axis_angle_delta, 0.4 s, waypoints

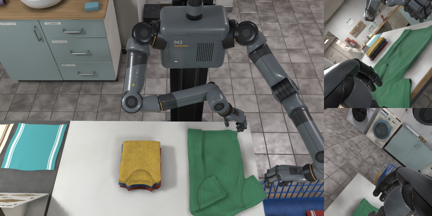R 327 183 85, 0 -4 -100, 1 100 -4, 31, tips 17 23 124, 26 71 124, 6 71 125, -15 71 121. L 617 312 102, 9 -28 -96, 22 94 -26, 41, tips 17 -18 124, 26 -76 125, 6 -76 125, -15 -76 121. Base. Camera 1137 -100 1284, -60 -3 -80, -1 100 -3

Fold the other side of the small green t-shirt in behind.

right position: -0.1 1.8 0.0; rotation: 0.99 -0.16 -0.02 1.4; gripper: 3.1; thumb: 0.0 0.0 0.0; index: 0.0 0.0 0.0; middle: 0.0 0.0 0.0; ring: 0.0 0.0 0.0
left position: 0.0 0.0 0.0; rotation: -0.95 0.30 -0.03 0.1; thumb: 0.0 0.1 0.0; index: 0.0 -0.1 0.0; ring: 0.0 0.1 0.0
base: 0.0 0.0 0.0
